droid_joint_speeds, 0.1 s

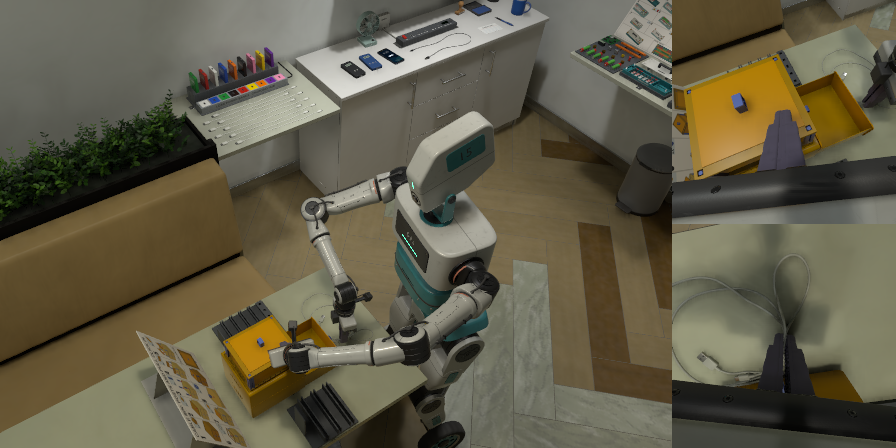R joints 74 16 -109 103 -111 71 99, 346 -27 18, 0 0 -100, 12 99 0, 4. L joints 101 25 -122 59 -22 61 -84, 590 65 242, -3 -67 -74, -100 5 0, 0. Torso joints 394. Base. Camera 886 1101 1906, -28 -63 -72, -92 39 2

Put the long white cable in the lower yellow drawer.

[0.17, 0.15, 0.09, 0.43, 0.09, 0.19, 0.20, 1.00, -0.01, 0.00, 0.00, -0.02, 0.00, 0.01, -0.01, 1.00, 0.000, 0.000, 0.000, 0.00]
